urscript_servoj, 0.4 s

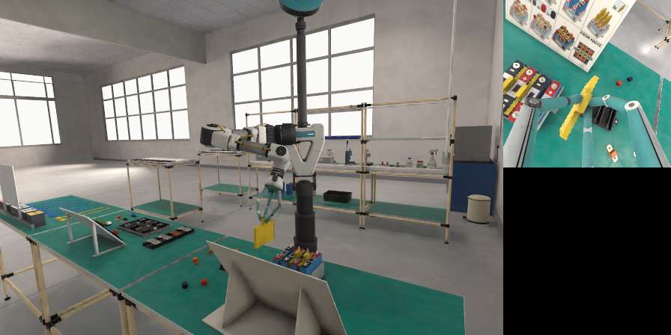R joints 96 46 -110 128 -129 90 25, 481 -213 234, 50 -28 -82, -49 -87 0, 6, tips 0 -15 199, 4 5 198, -6 5 197. Torso joints 542. Base. Camera 1608 -115 622, -98 -12 -14, -12 99 -4
servoj([1.6757, 0.8073, -1.9136, 2.2284, -2.2457, 1.5678, 0.4377])
rq_move(246)
set_thumb([0.000, -0.015, 0.199])
set_index([0.004, 0.005, 0.198])
set_middle([-0.006, 0.005, 0.197])
set_torso([0.542])
set_base([0.000, 0.000, 0.0000])

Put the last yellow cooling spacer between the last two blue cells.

servoj([1.6019, 0.5226, -1.8507, 2.0470, -2.2089, 1.6261, 0.5261])
rq_move(243)
set_thumb([0.000, 0.006, 0.192])
set_index([-0.006, -0.014, 0.191])
set_middle([0.002, -0.011, 0.192])
set_torso([0.540])
set_base([0.000, 0.000, 0.0004])
